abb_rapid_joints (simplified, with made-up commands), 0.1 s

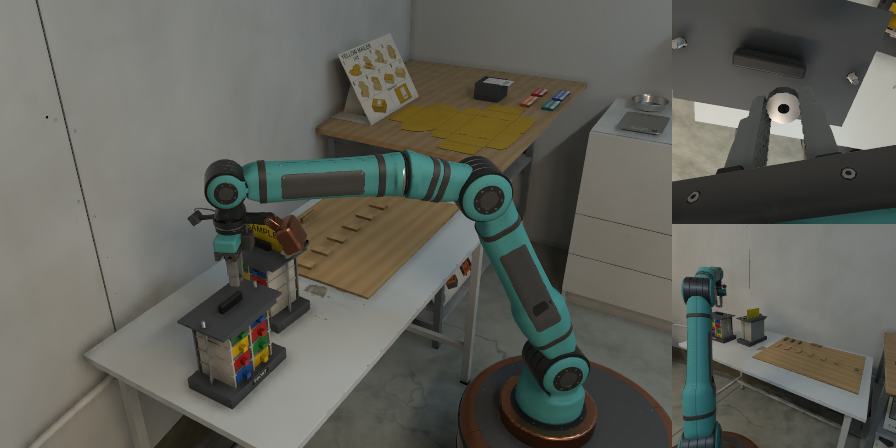R joints -21 21 66 0 92 -163, 812 292 269, 0 0 -100, 7 -100 0, 24. Base. Camera 350 1400 1045, 18 -86 -48, -98 -20 -2
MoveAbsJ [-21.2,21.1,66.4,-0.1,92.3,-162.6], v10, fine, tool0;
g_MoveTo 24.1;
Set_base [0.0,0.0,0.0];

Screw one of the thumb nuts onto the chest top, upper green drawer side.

MoveAbsJ [-24.7,26.2,59.6,-0.2,93.8,-165.9], v400, fine, tool0;
g_MoveTo 15.8;
Set_base [-0.1,0.0,0.0];
